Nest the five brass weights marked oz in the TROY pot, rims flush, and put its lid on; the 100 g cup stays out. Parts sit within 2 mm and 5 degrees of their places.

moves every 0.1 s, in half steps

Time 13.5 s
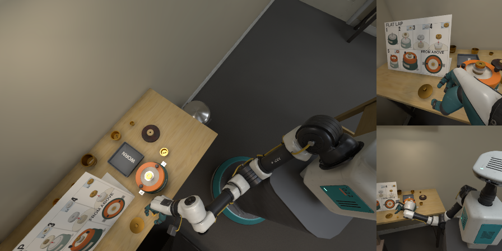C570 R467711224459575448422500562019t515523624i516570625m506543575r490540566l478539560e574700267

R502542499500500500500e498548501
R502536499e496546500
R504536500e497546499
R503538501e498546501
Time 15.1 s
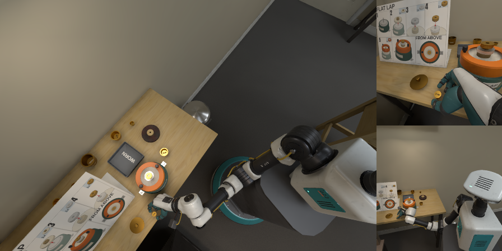C570 R466728226459575448422500562019t515523624i516570625m506543575r490540566l478539560e574721268

R503512501
R503510501
hold
hold
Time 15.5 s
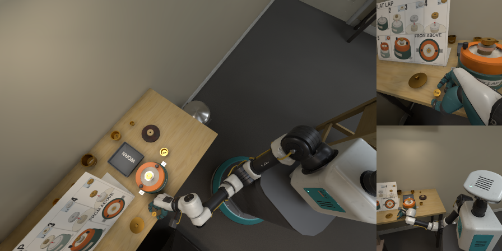C570 R466730226459575448422500562019t515523624i516570625m506543575r490540566l478539560e574721269

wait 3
Rt500511500i500490500
hold
Rt500508500i500492500
Rt500503499i500497499m500500499r500500499l500500499
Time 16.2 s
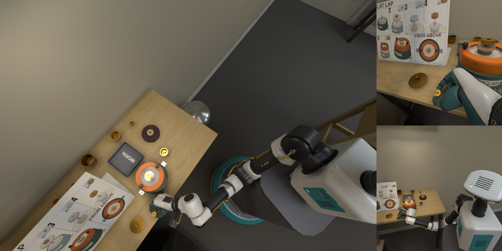C570 R466730226459575448422500562008t515531625i515563626m506543575r490540566l478539560e574721269

Rt501507498i501493498m500500497r500500497l500500498
Rt501510497i501490497l501500497
R502492499m500500497r500500497
R502482499t501511497i502490497m500500497r500500497l501501498
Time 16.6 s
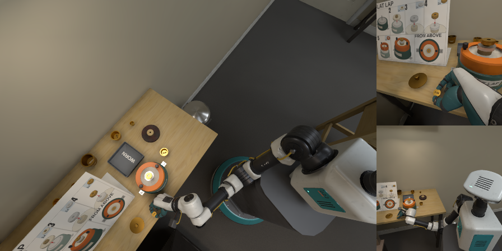C570 R466730226459575448422500562007t515532624i515562625m506544571r490540563l479540557e574721269

R502464499m500500497r500500497l501501498
R499446498498498501500m500500497r500500497l500500498
R494426501500496500500i501490497m500500497r500500497l500500498
R487408505500496500500
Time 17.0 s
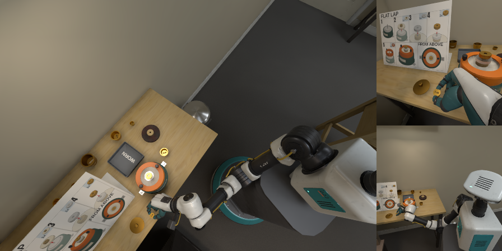C570 R465718226459574447421500561006t515532624i516562625m506544568r490540559l479540554e571719267

R474400515501496502500m500500497r500501497l500501498
R460408531501496502500
R446426550m500500497l500501498
R435450566
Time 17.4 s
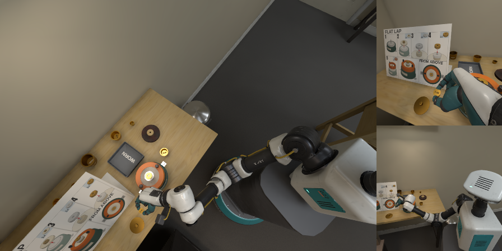C570 R455701234460574446419499559006t515532624i515562625m506544564r490541557l478541552e557713271

R435474578500502500500m500501498r500501499
R434486585500504500500
R441500588500504500500
R446508593500504500500r499502499
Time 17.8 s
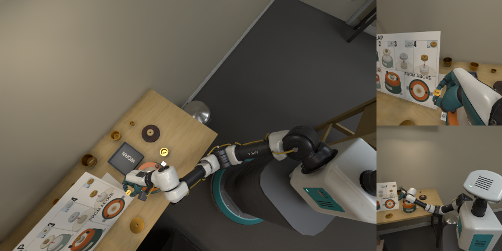C570 R441700252459574447421500561007t515532624i515562625m506545563r490542556l478541551e546707288

R453516593500504500500
R456518595
R460522598501502502500
R464524600
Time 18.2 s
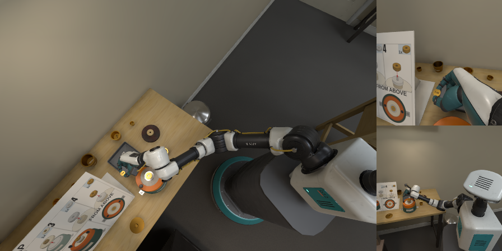C570 R432705272458574448422500562007t515532624i515562625m506545563r490543556l478542551e542701305

R469524602
R475524603
R480524604500500500500
R485522604500498500500
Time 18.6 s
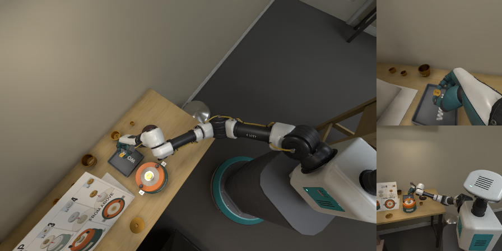C570 R426711294459574448421500562007t515532624i515562625m506545563r490543556l478542551e543695321

R489522607500496500500
R493522606500496500500
R499522608500496500500
R505520606501496502500
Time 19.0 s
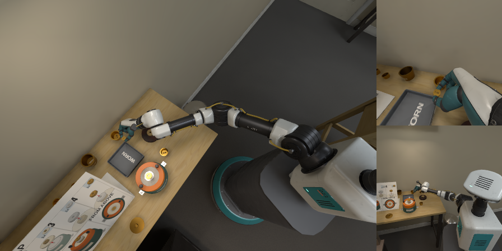C570 R424717316461574446419500559007t515532624i515562625m506545563r490543556l478542551e545686334

R509522606501496502500
R514522599500494500500
R515522584
R516520563
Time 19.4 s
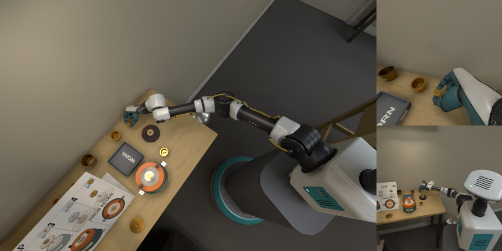C570 R426722336462574444417500556007t515532624i515562625m506545563r490543556l478542551e547678342

R515518537
R509508515
R506502503
hold
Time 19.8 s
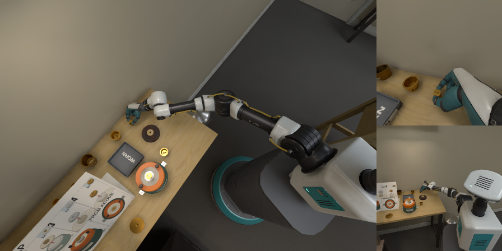C570 R427725340462574445418500557007t515532624i515562625m506545563r490543556l478542551e547677343

hold
R505496497
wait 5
R504494495
hold
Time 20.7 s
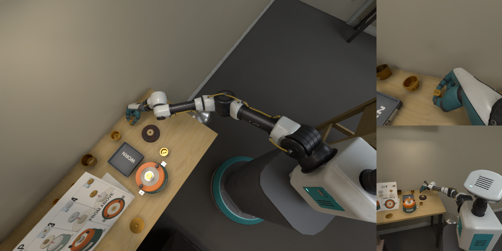C570 R427725339462574445418500557007t515532624i515562625m506545563r490543556l478542551e547678343

hold
hold
R509496495
R510498494
hold
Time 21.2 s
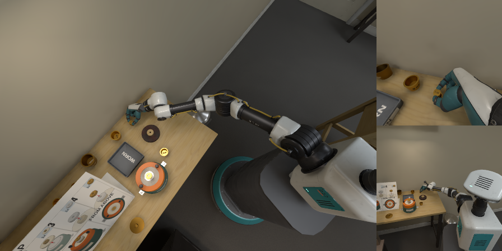C570 R428725339462574445418500557007t515532624i515562625m506545563r490543556l478542551e548678343

R506498499
R506500499
R505502497
R503500498
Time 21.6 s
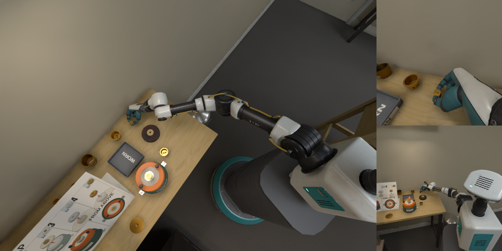C570 R428726339462574445418500557007t515532624i515562625m506545563r490543556l478542551e548678343

R503498498
hold
R505496497
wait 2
Rt501505499i501495499
Rt500501500i500499500
Rt500498500i500502500
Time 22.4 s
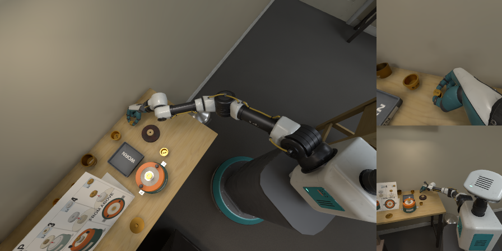C570 R428726339462574445418500557008t515531624i516562625m506545563r490543556l478542551e548679343

Rt500496500i500504500
Rt500491500i500509500m500500502r500499502l500500502
R506496499t500491500i499509500m500500504r501497503l500499504
R506500499500498500500m500500506r500498506l500499503
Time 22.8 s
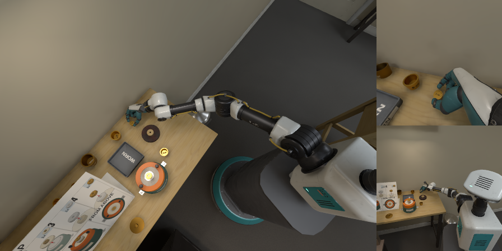C570 R428726339462574445418500557019t515524624i515570625m506545565r490542558l478541553e548678343

R503504498i500502500m500500506r500499503l501498505
R503508498m500500506r500500502
R505510497m500499504r500500502
R505504497m500499503l500500502
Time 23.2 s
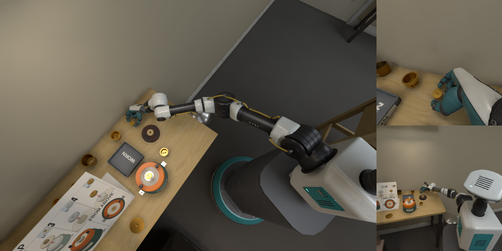C570 R428729339463574444417500556023t515521624i515573625m506544572r490540562l478539558e547680341

Rr500500502
Rm500500501r500500502
Rr500500502l501500501
Rm500500501r500500502
Rr500500502
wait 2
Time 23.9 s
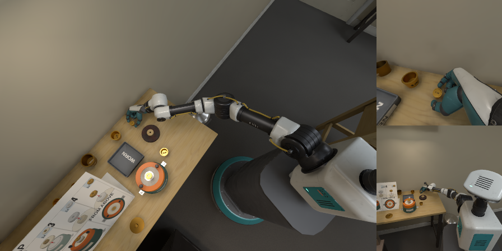C570 R428729339463574444417500556023t515521624i515573625m506543574r490540566l479539560e547680341

Rt500511500i500489500
Rt500504500i500496500
Rt500503500i500496500
Rt500504500i500495500
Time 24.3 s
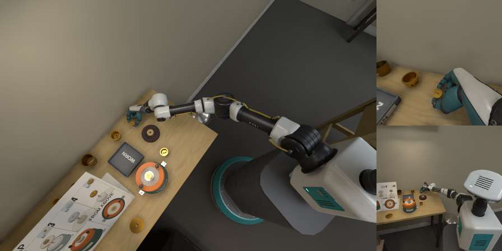C570 R428729339463574444417500556015t515526624i515567626m506543574r490540566l479539560e547680341

Rt500504500
hold
Rt501503499i501495498
Rt501507498i501491497m500500498r500500498l500500498
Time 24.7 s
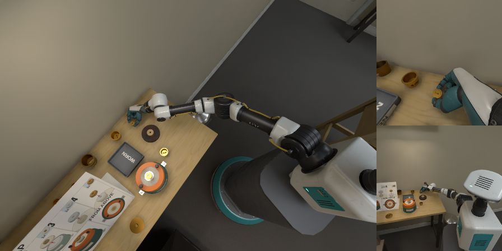C570 R428729339463574444417500556012t515527625i515564626m506544574r490540566l479539560e547680341

Rt501512497i502488496m500500497r500500497
Rl501500497
R505492497501500502500i502489497m500500497r500500497
R505488497t501512497m500500497r500500497l501501497
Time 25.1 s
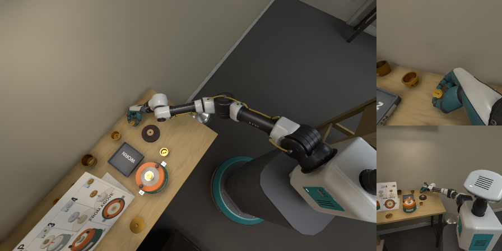C570 R428729339462574445417500556011t515528624i516563625m507544571r490540562l479539557e547680341

R504478491500496500500m500500497
R501466478500490500500m500500497r500500497l500500498
R502452460500482500500m500500497l500500498
R502438441500476500500m500500497r500501497l500500498
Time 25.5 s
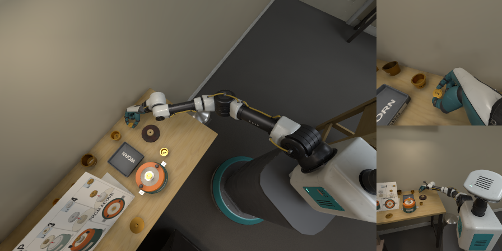C570 R428722333468574441412500548011t514528624i516564625m507544567r490540559l479540554e547677343

R504428428500470500500
R509424420500466500500m500500497r500501498l500501498
R515424419500464500500
R520424421500462500500
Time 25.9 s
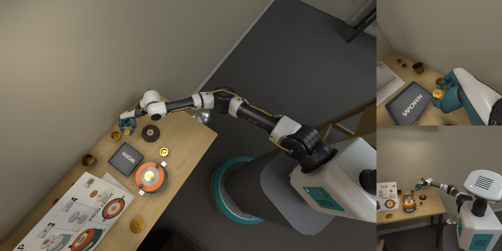C570 R429707317483574435403500526011t514528624i516564625m507544564r490541557l478541552e544671343

R524424423500462500500t502511497m500501499r499501499l500501499
R529426427500464500500
R530432433498468501500
R529440443498470501500
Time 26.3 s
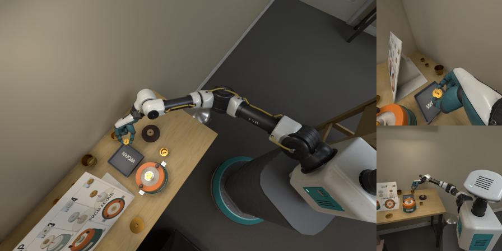C570 R435694302499574433400499501011t515528624i516564625m507545563r490542556l478542551e541667342

R525456460500478500500
R519470473500486500500
R512482486500492500500
hold
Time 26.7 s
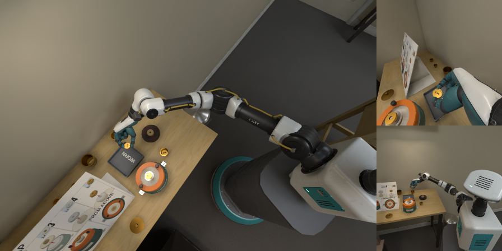C570 R438689297506574433400500491011t515528624i516564625m507545563r490542556l478542551e540667341

hold
hold
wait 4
B502499501
B508497503
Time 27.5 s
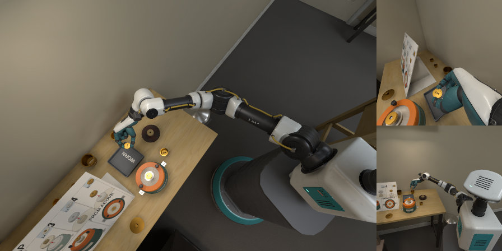C570 R438688297506574433400500491011t515528624i516564625m507545563r490542556l478542551e539667340

R502498499 B516494506
B525491509
B533489511
B539486513
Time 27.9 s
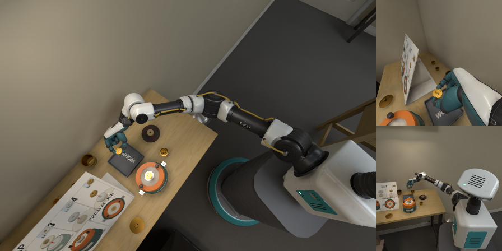C570 R427689289507574433401499489011t515528624i516564625m507545563r490542556l478542551e527667334

B544484515
B547484517
B549484517
B547483517
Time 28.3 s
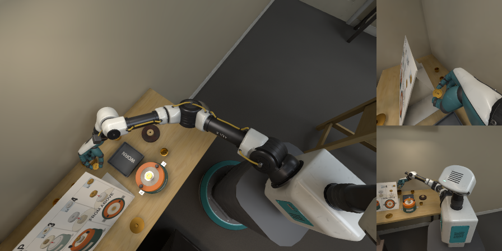C570 R405689272511574434401500484011t515528624i516564625m507545563r490542556l478542551e504667323

B546483516
B543485515
B538487513
B531489511
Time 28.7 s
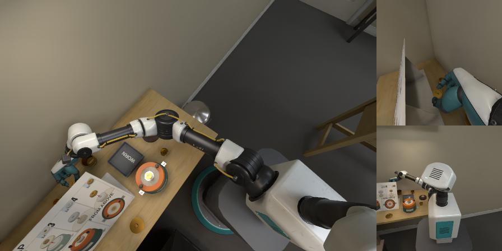C570 R385689256514574434402500479011t515528624i516564625m507545563r490542556l478542551e482667311

B524492508
B516495505
hold
hold
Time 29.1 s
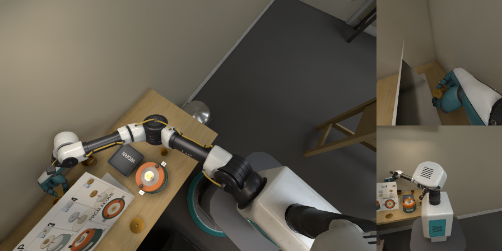C570 R378689249515574435403500478011t515528624i516564625m507545563r490542556l478542551e474666307

hold
hold
hold
hold
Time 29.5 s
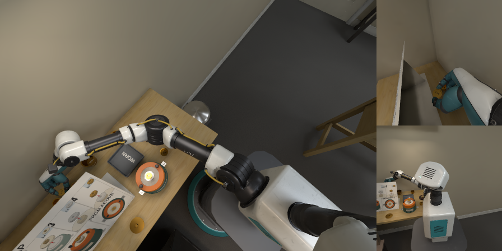C570 R379689250515574435402500478011t515528624i516564625m507545563r490542556l478542551e474667306

hold
hold
hold
R501502502
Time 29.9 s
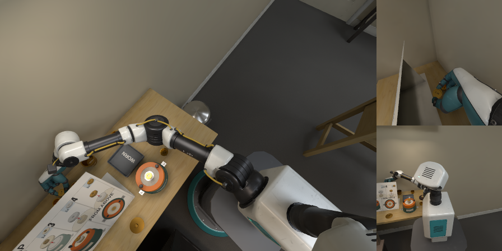C570 R379689249515574435402500478011t515528624i516564625m507545563r490542556l478542551e474667306

R498512504500498500500
R489528509
R482542513500500500500
R475562517500508500500
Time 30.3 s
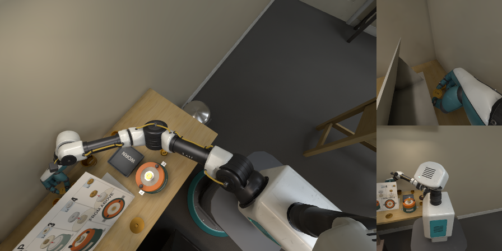C570 R376695251515574435403500477011t515528624i516564625m507545563r490542556l478542551e472671301

R473576521500518500500
R476580521501526502500
R480576521501532502500
R486570515501530502500
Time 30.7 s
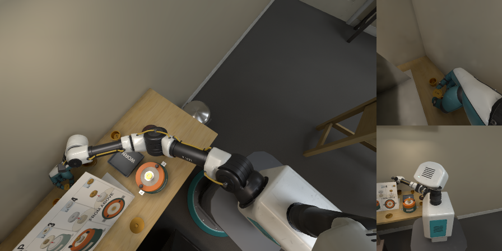C570 R370712256504574433400500493011t515528624i516564625m507545563r490542556l478542551e473677298

R493560509500522500500
R499542503500512500500
R503524501
R503508501
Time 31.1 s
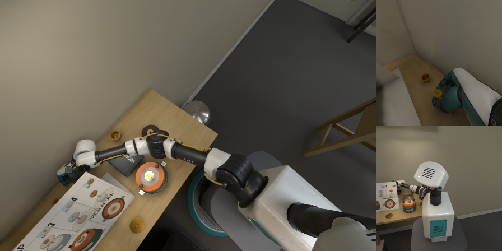C570 R368722257498574433400500504011t515528624i516564625m507545563r490542556l478542551e475682296

hold
hold
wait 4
R505494501
hold
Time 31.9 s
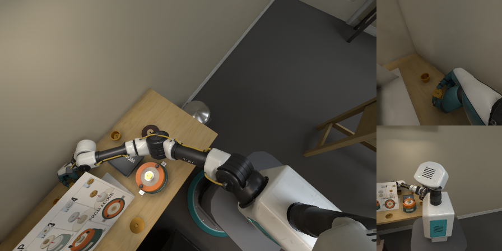C570 R368723257497574433400500504011t515528624i516564625m507545563r490542556l478542551e475682295

hold
hold
R503498498
R505502497
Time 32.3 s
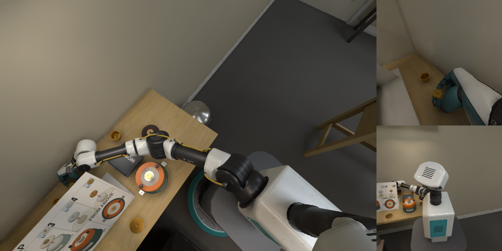C570 R368723257497574433400500504011t515528624i516564625m507545563r490542556l478542551e475682295

R505504497
R504504500
R504504500
R504504500
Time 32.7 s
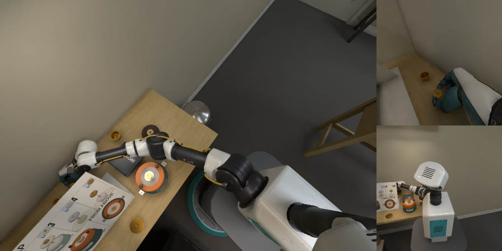C570 R368725257497574433400500504011t515528624i516564625m507545563r490542556l478542551e475683295

hold
hold
hold
Rt500506499i500494499r500501500
Rt500501500i500499500r500500499
